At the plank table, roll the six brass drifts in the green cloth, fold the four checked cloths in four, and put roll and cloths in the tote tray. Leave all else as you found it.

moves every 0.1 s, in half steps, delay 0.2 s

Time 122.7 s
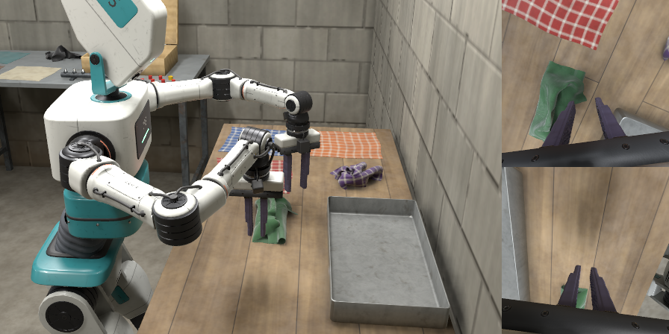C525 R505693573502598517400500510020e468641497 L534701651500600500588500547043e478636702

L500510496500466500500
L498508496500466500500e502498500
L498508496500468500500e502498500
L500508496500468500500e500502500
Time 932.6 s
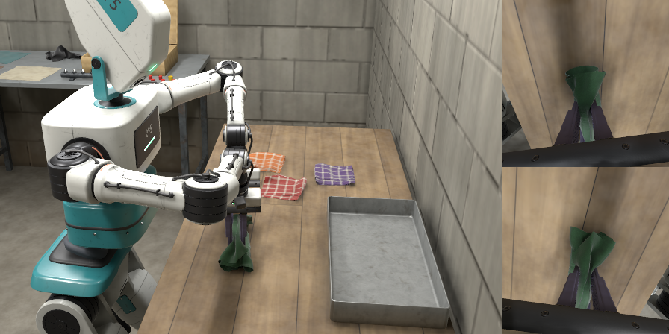C525 R492715591500599514400501497021e480636508 L491714610501596472600500503019e483629701

hold
R500508500500500500496
hold
hold
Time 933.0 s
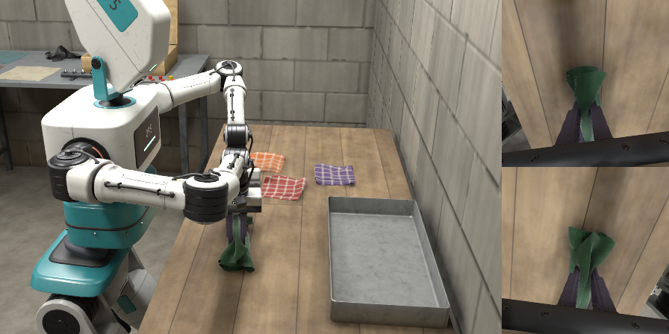C525 R492715591500599513400500497020e480636508 L491714611500596472600500502019e483629701

hold
hold
hold
hold
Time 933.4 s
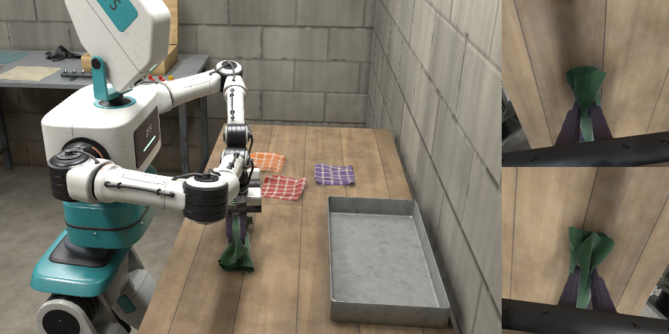C525 R492715591500599513400500497020e480636508 L491714611500596472600500502019e483629701

hold
R502504500 L500504500
R502502500 L500502500
R502500500502500500506 L500500500500500500506
R502498500 L500498500
L500498500
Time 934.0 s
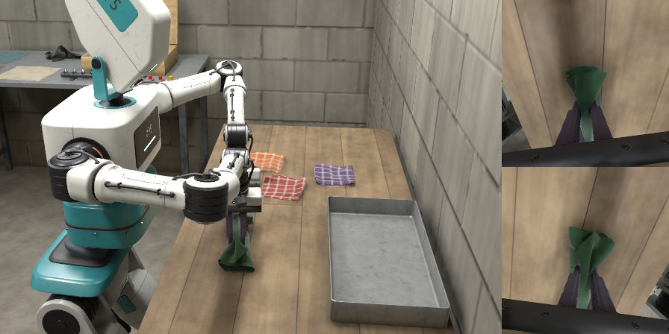C525 R492715591500599513400500497020e480636508 L491714611500596472600500502019e483629701

R500498500500500500506
L500498500500500500506
hold
hold
